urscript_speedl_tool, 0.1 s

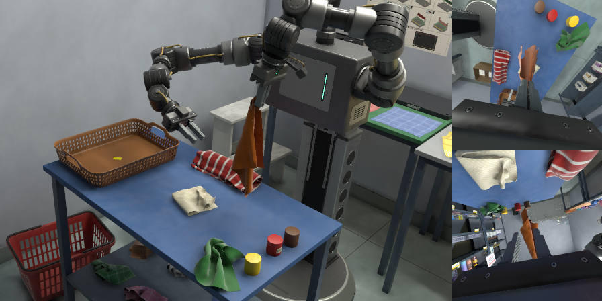R -44 753 1507, 67 37 -64, 69 0 73, 28. L 134 545 1341, -17 98 11, -62 -2 -79, 2. Base. Camera 947, 3 47 88, 100 -7 0

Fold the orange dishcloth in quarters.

speedl(in_tool([0.000, 0.000, 0.000, 0.00, 0.00, 0.00]), a=5) # right
rq_move(191) # right
speedl(in_tool([0.000, 0.000, 0.000, 0.00, 0.00, 0.00]), a=5) # left
rq_move(255) # left
set_base([0.000, 0.000, 0.00])
